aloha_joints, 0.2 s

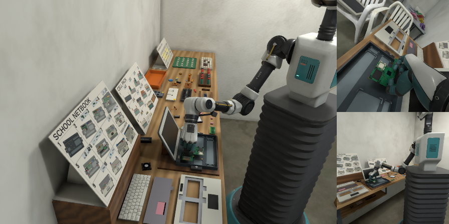R joints 25 7 88 32 -84 -42, 541 -205 44, 0 -1 -100, 71 70 0, 17, tips 17 24 107, 18 68 108, 6 45 63, -10 43 56, -22 41 51. Torso joints 379. Base. Camera 1231 477 810, -54 -68 -50, -79 61 3
[0.431, 0.129, 1.534, 0.559, -1.466, -0.730, 0.18, 0.017, 0.024, 0.107, 0.018, 0.068, 0.108, 0.006, 0.045, 0.063, -0.010, 0.043, 0.056, -0.022, 0.041, 0.051, 0.379, 0.000, 0.000, 0.000]

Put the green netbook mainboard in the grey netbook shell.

[0.448, 0.149, 1.484, 0.616, -1.468, -0.722, 0.03, 0.017, 0.029, 0.104, 0.019, 0.061, 0.105, 0.006, 0.045, 0.063, -0.010, 0.043, 0.056, -0.022, 0.041, 0.051, 0.379, 0.000, 0.000, 0.000]
